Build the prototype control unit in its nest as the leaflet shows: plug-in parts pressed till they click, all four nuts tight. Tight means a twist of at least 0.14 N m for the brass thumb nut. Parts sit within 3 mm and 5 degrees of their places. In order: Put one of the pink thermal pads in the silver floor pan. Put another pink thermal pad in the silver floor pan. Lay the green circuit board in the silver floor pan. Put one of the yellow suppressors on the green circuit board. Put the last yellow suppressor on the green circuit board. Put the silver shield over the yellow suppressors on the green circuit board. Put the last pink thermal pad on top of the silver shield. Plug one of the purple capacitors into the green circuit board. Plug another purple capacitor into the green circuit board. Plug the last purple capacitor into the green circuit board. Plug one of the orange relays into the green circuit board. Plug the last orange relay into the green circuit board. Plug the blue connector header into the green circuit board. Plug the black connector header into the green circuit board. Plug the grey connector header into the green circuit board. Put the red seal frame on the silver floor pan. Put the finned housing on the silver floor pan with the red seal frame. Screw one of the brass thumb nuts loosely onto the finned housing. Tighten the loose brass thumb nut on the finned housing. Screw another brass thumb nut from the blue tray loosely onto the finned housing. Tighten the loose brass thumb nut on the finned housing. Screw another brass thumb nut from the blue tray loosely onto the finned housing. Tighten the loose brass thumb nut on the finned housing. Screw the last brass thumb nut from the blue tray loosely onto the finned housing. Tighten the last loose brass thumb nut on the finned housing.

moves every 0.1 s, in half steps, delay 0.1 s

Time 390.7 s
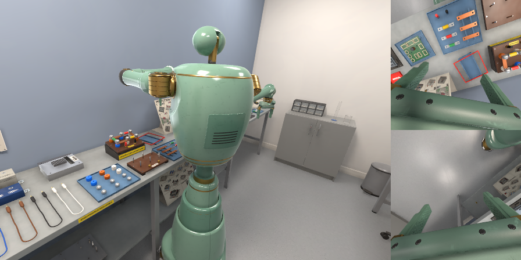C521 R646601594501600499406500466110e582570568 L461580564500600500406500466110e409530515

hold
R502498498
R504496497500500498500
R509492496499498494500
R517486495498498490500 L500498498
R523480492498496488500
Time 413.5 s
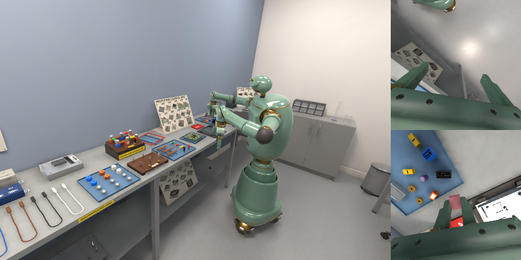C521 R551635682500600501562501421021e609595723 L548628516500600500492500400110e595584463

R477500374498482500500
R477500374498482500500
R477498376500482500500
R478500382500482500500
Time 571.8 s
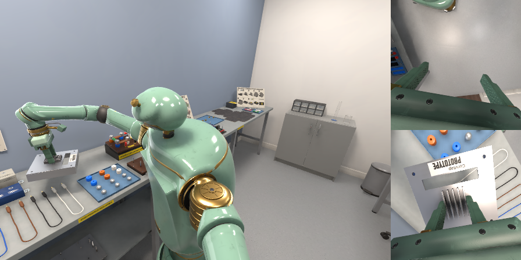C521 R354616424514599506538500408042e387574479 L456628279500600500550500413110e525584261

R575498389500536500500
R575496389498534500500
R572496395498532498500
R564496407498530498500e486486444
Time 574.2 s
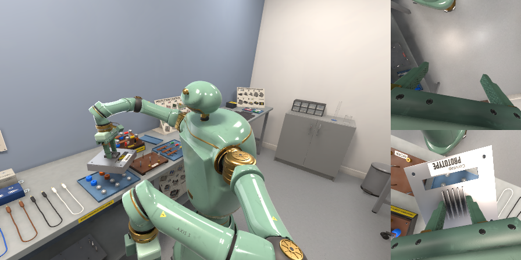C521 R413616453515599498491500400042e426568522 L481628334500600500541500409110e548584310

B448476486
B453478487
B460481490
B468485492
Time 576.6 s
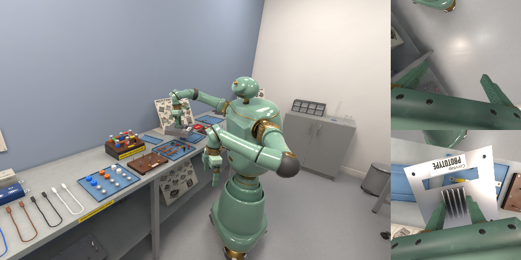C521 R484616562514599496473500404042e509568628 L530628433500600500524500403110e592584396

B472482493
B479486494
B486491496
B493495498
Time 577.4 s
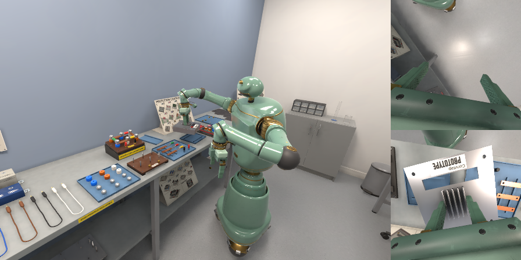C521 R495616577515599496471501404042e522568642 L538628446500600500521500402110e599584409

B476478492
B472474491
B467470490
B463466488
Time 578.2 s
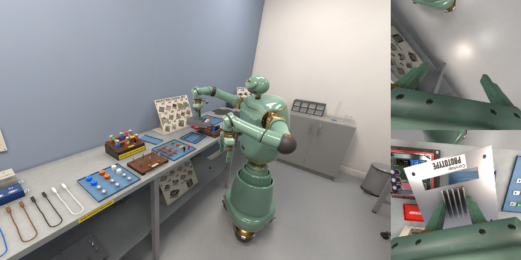C521 R521616618514599495465500406042e553568681 L556628485500600500514500401110e614584443

B456460486
B457461486
B459463487
B462466488
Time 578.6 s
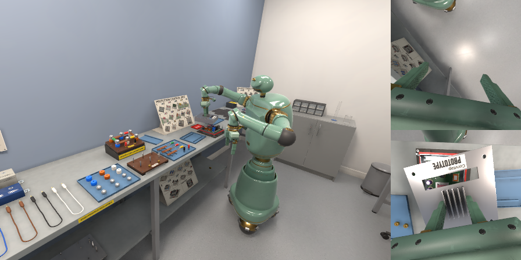C521 R539616642514599494461500408042e573568704 L568628508500600500510500401110e624584464

B466469489
B470473490
B476478492
B481482494
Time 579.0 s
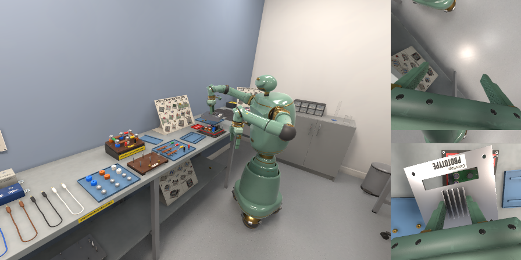C521 R552616659514599494458500409042e588568720 L577628524500600500507500400110e631584478

B486488496
B492493497
R502496498
hold
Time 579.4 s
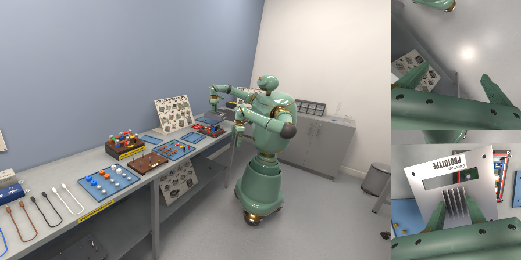C521 R556616664513599494457500410042e592568724 L580628529500600500507500400110e634584482

hold
hold
hold
hold
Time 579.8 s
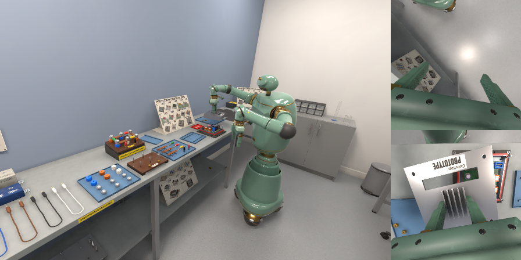C521 R556616664514599494457500410042e592568724 L579628529500600500507500400110e634584482

R498502488500504500500
R495508474500508500500
R489518451500512500500
R485528431500518500500
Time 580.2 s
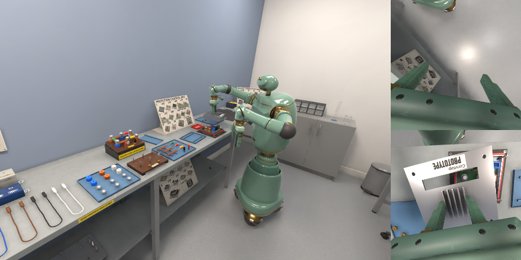C521 R555619658513599493452500412042e589568720 L579628528500600500507500400110e634584482

R482530422500522500500
R482530424498522500500
R488528443498516500500
R494528467498510500500
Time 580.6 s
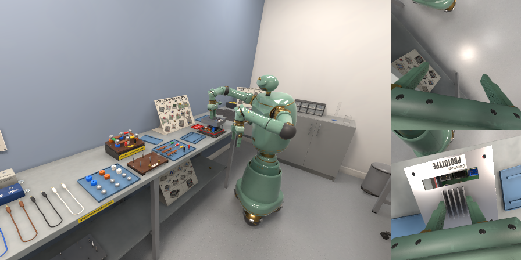C521 R551626643513599492440501420042e582571709 L579628528500600500507500400110e634584482

R497530486
R501530496
R502526500
R502520502
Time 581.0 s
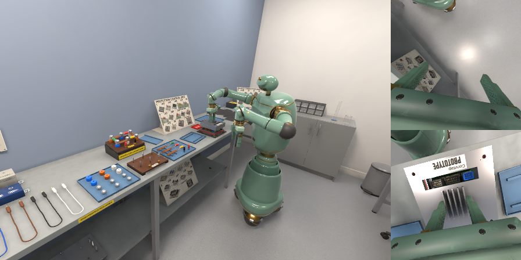C521 R550633641512599491438500421042e581574708 L579628528500600500507500400110e634584482

R502514502
hold
R500498500
R500498500
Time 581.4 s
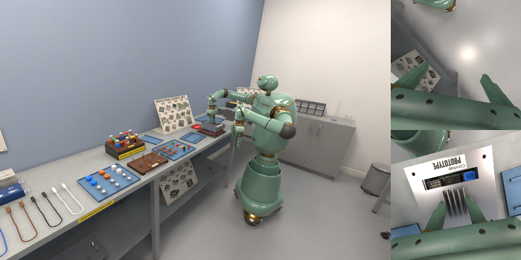C521 R550635642512599491438500421042e581576708 L579628528500600500507500400110e634584482

hold
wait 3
R502496502
hold
R502496502
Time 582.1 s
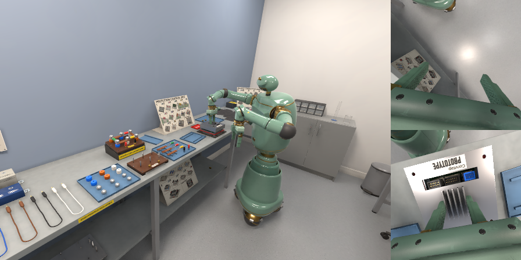C521 R550635642512599491438500421042e581576708 L579628528500600500507500400110e634584482

hold
hold
R500498500500500502500
R498502502
R498508502
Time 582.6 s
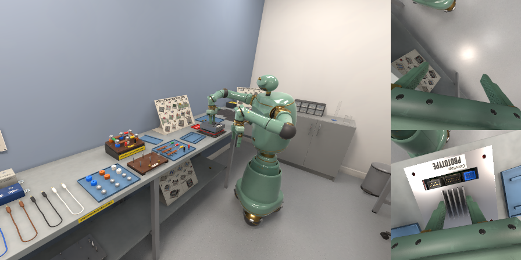C521 R550636642511599491439500421042e581576709 L579628528500600500507500400110e634584482

R498512502502500500500
R500514500
R502514500
R502510500
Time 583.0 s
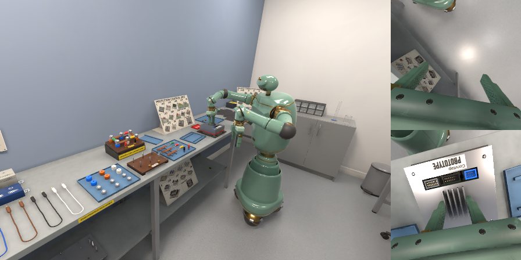C521 R550639642512599492439501421042e581578708 L579628528500600500507500400110e634584482

hold
R500500500
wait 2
R502498500
R502498500500500502514
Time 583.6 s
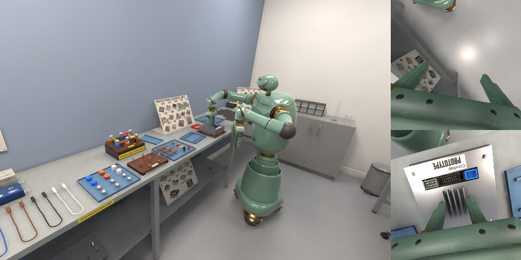C521 R550640642512599491439500421042e581579708 L579628528500600500507500400110e634584482

R502498500500500502505
hold
R500498502
hold
R500492500
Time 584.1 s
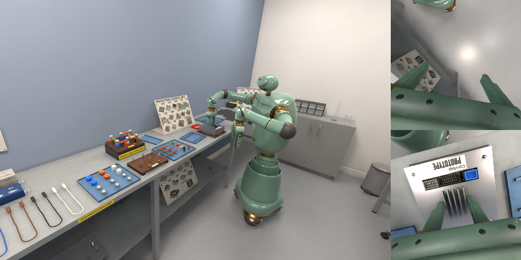C521 R550640642511599491439500421047e581578708 L579628528500600500507500400110e634584482

R502484500
R501476504500498500500
R500472510502490500483
R499478529502470500500
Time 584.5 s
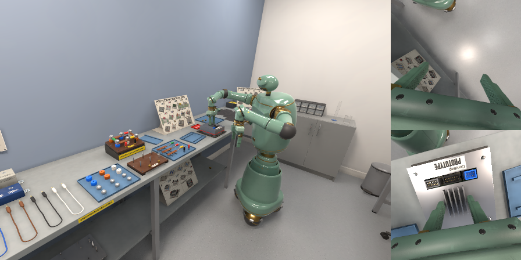C521 R550636643511599492440500420045e581576709 L579628528500600500507500400110e634584482

R497488551502448502500
R492496577501424504500
R491498593501406506500
R490500601501398506500e530532553
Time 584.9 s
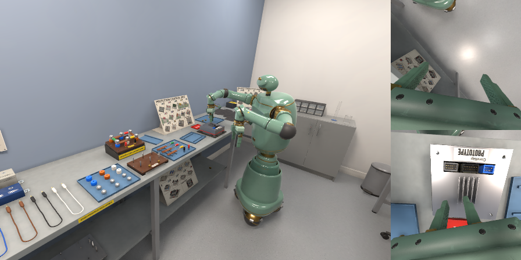C521 R549634655511599497480500402030e585579717 L579628528500600500507500400110e634584482

R488500604501394506500e532536551
R488500602501394504500
R488500604501392504500
R488498602499394504500
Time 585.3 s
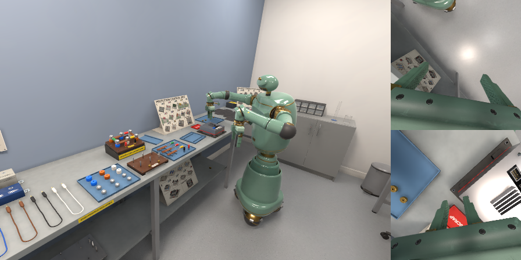C521 R546634677507600504556500417030e593586728 L579628528500600500507500400110e634584482

R488498602497394505500
R488500602496394503500
R490500599496394503500
R489500596496396501500
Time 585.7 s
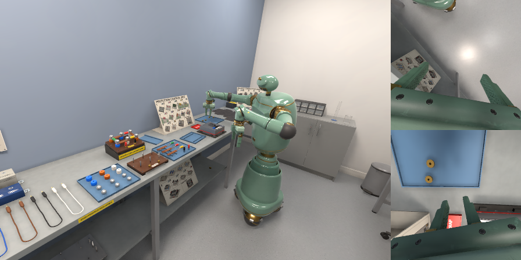C521 R544634699501600503598499481030e603592737 L579628528500600500507500400110e634584482

R490502591498402500500
R493514572498422500500
R497528551498444500500
R499542527500470500500
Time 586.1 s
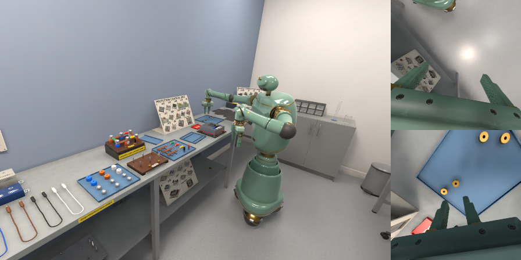C521 R542636716500600500590500544030e609596741 L579628528500600500507500400110e634584482

R500552510
R500550502500498502500
R500538500
R500522500
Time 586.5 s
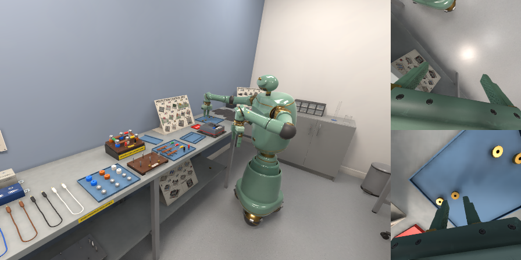C521 R542646719500600500586500552030e610600741 L579628528500600500507500400110e634584482

R500510498
R500504500
hold
hold
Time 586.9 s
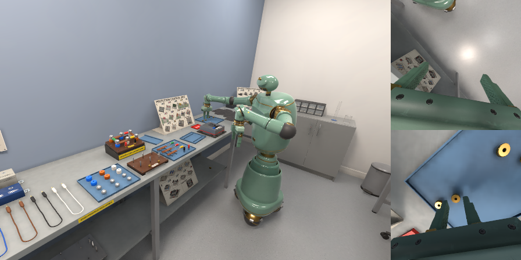C521 R542649719500600500586500552030e610601740 L579628528500600500507500400110e634584482

R502498500
hold
R500506500500498500500
R500514500500498498500
R500518500
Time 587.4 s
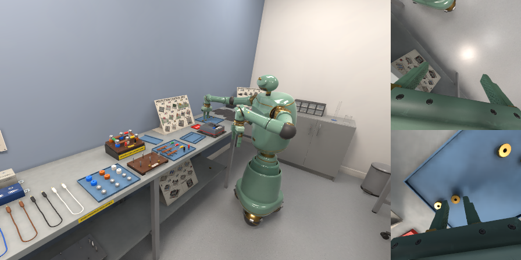C521 R542650719500600500585500552030e610602740 L579628528500600500507500400110e634584482

R500516500
R500512500
hold
R502502500
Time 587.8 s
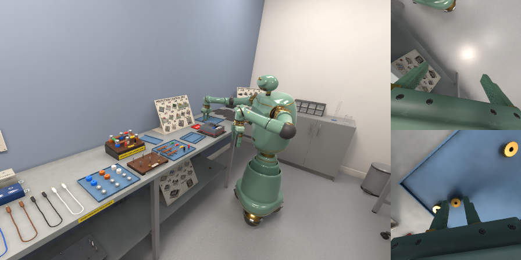C521 R541653719501600500585499552030e610603740 L579628528500600500507500400110e634584482

R502500500500500500469
hold
hold
hold
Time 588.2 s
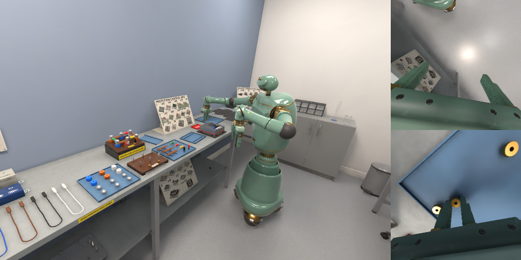C521 R542653719501600500585499552019e610603740 L579628528500600500507500400110e634584482

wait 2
R500482500
R500462500
R502432500500496500500
R504412497500492500500
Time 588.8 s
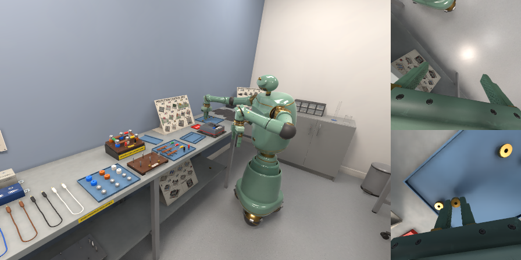C521 R541645719500600500585500553019e609600740 L579628528500600500507500400110e634584482

R503416485500478500500
R505436471500458500500
R506464454500432500500
R510486443500414500500
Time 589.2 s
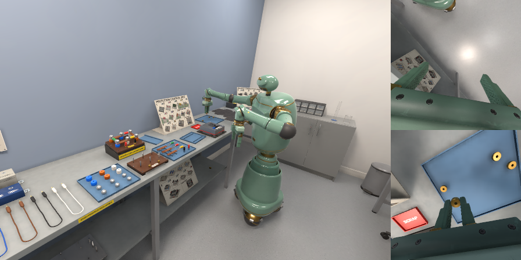C521 R542632713500600500565500576019e607595739 L579628528500600500507500400110e634584482

R511496437500404500500e480524479
R509498435500402500500
R508500433500398500500
R510500433500400500500e478506480
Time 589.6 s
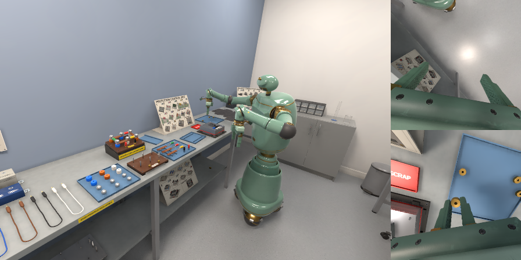C521 R544631699500600500497500600019e602600735 L579628528500600500507500400110e634584482

R510500433500400500500e478496482
R510498433500400500500e476494480
R510498433500400500500e475496476
R510500433500400500500e475502472
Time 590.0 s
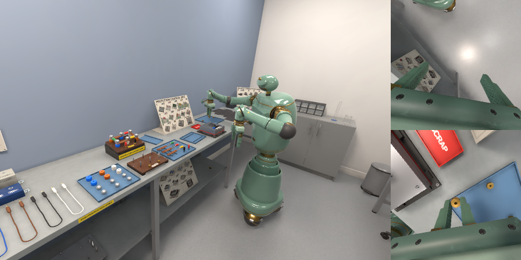C521 R546632685500600501429500571019e597599730 L579628528500600500507500400110e634584482

R509498435498400500500
R509500437500402500500
R509500439500408500500
R508498446500420500500
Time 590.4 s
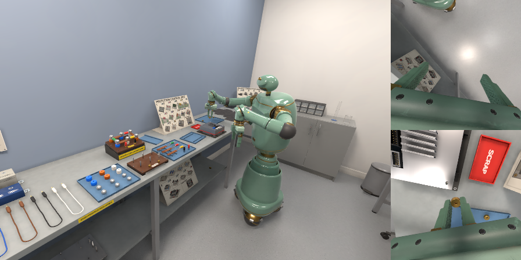C521 R547632671500600500400500506019e591602722 L579628528500600500507500400110e634584482

R505498462500442500500
R504498477500462500500
R502500491
R502500498500496500500
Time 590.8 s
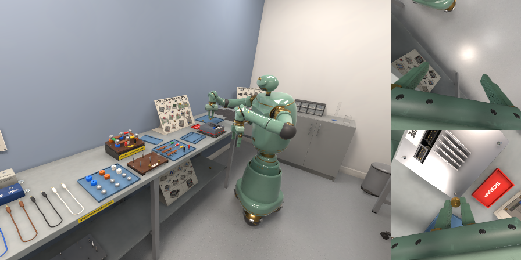C521 R548632665500600500403500475019e589604718 L579628528500600500507500400110e634584482

R502498500
hold
hold
R502502500
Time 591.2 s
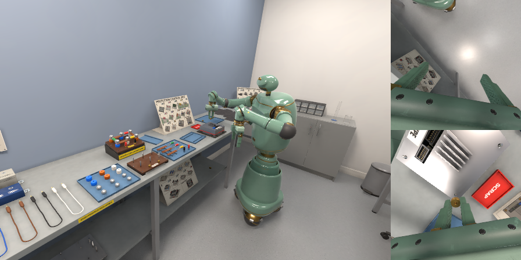C521 R548631665500600500403500475019e589604718 L579628528500600500507500400110e634584482

R502506500
R502510500498498502500
R500512500
R502516500
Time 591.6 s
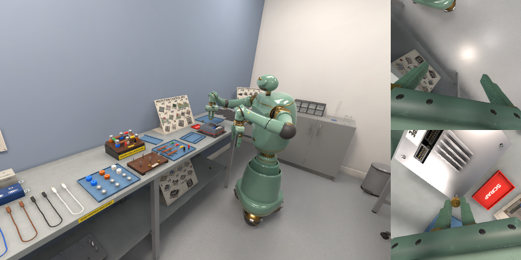C521 R548634665500600500403499474019e589606718 L579628528500600500507500400110e634584482

R502518500
R500518500
R500516500
R500512500
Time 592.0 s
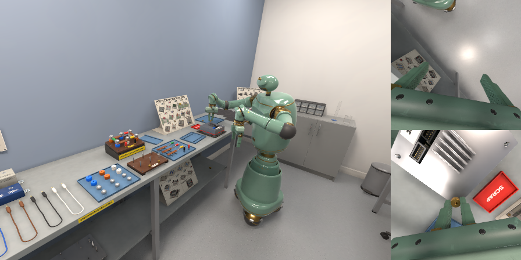C521 R548638665500600500403499474019e590610717 L579628528500600500507500400110e634584482

R502508500500506502500
R502502500500534500500
R502500500500566500500e499488506
R502500500498592500500
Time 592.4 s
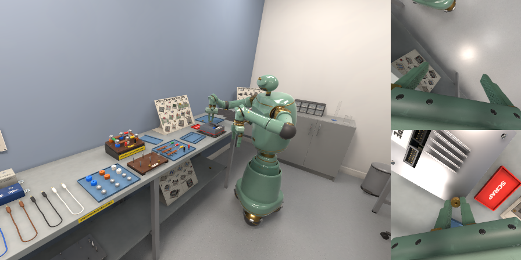C521 R548638665499600500400499499019e590609718 L579628528500600500507500400110e634584482

R502500500498608500500
R502500500498614498500
R502500500498614498500
R502500498498614498500e498472509
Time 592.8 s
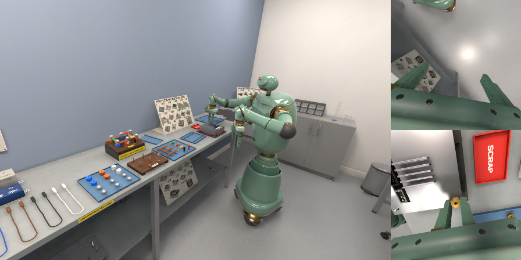C521 R548638665499600500431499572019e590602721 L579628528500600500507500400110e634584482

R502500498498616498500
R502500498498616498500
R502500498498616498500
R502500498498614500500
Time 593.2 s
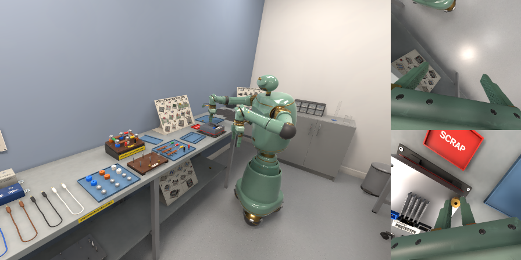C521 R548639665499600501510499600019e590596722 L579628528500600500507500400110e634584482

R502500498496616501500
R502500498496614501500
R502500498496616499500
R500500498498616498500
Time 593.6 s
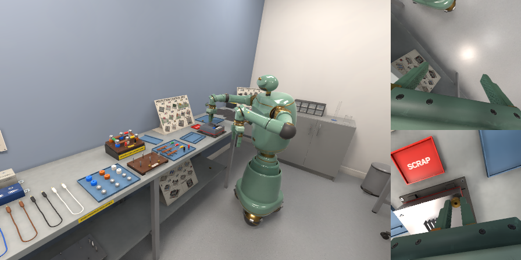C521 R548639665499600500582501558019e590589724 L579628528500600500507500400110e634584482

R500500498498616500500e500482502
R500500498498614500500
R500500498498614500500
R500500498496616501500
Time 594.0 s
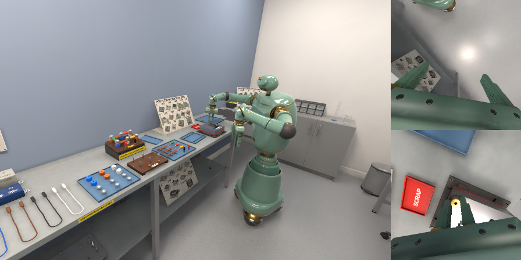C521 R548639665499600501597501476019e590585724 L579628528500600500507500400110e634584482

R500500500496616501500
R500500500498614500500
R500500500498614500500
R500500500498616500500
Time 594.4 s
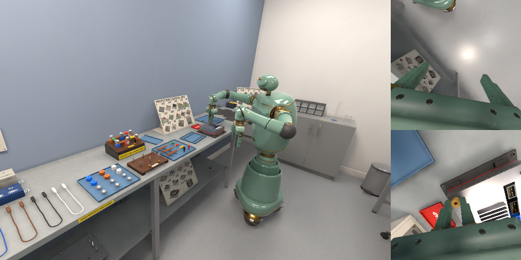C521 R548639665499600500545501411019e590579724 L579628528500600500507500400110e634584482

R500500500498614498500
R500498500496614499500
R500498500496616501500
R500498500498616500500
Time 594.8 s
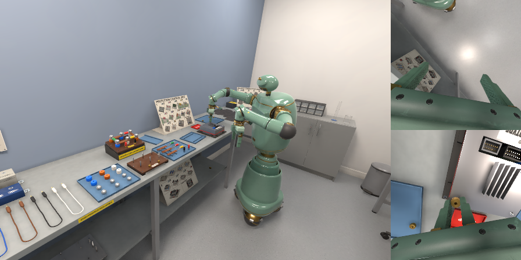C521 R548639665500600500462500408019e590574723 L579628528500600500507500400110e634584482

R502498500498614500500
R502498500498614502500
R502498500498610502500
R502498500498588500500
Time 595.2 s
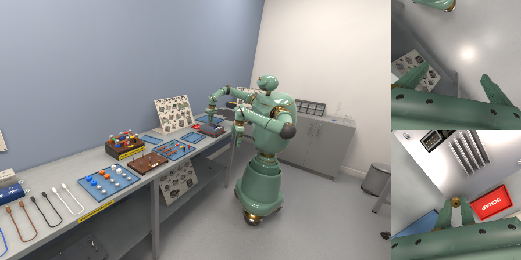C521 R548639665499600501406500467019e590568722 L579628528500600500507500400110e634584482

R502498500498564500500e503472493
R502500498498552500500e505426471 Le500500500
R502498500500534500500e506424466
hold
